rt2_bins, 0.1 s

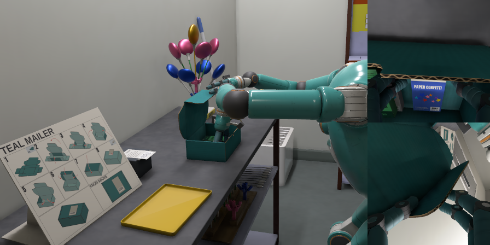R 632 -71 225, 57 82 -7, -72 54 44, 34, tips 0 -25 144, 12 29 146, -12 23 145. L 558 42 21, 18 -2 -98, 0 100 -2, 68, tips 0 43 145, 12 -42 147, -12 -42 146. Base. Camera 78 1544 593, 37 -89 -28, -93 -37 -6

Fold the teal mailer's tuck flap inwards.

0 128 127 124 121 119 129 176 128 131 128 128 131 128 128 126 128 128 128 128 128 128 128 109 128 128 128 128 127 128 128 128 128 128 128 128
